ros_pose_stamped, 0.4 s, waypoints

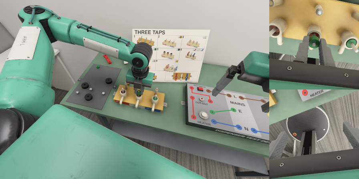R 395 -155 288, 0 0 -100, 0 -100 0, 110. L 435 156 96, -1 0 -100, 18 -98 0, 20. Base. Head 25 52. Camera 123 32 544, 55 26 -79, 43 -90 0
right_pose: {position: {x: 0.3951, y: -0.1554, z: 0.2877}, orientation: {x: 1.000, y: 0.000, z: -0.001, w: 0.000}}
right_gripper: {position: 0.1100}
left_pose: {position: {x: 0.4345, y: 0.1559, z: 0.0962}, orientation: {x: -0.996, y: -0.092, z: 0.003, w: 0.002}}
left_gripper: {position: 0.0201}
base: {forward: 0.0000, left: 0.0000, turn_left: 0.000}
head: {pan: 0.441, tilt: 0.908}

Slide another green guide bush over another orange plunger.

right_pose: {position: {x: 0.3952, y: -0.1555, z: 0.2877}, orientation: {x: 1.000, y: 0.000, z: 0.000, w: 0.000}}
left_pose: {position: {x: 0.4350, y: 0.1568, z: 0.0857}, orientation: {x: -0.996, y: -0.092, z: 0.002, w: 0.002}}
left_gripper: {position: 0.0106}
base: {forward: -0.0002, left: 0.0000, turn_left: 0.000}
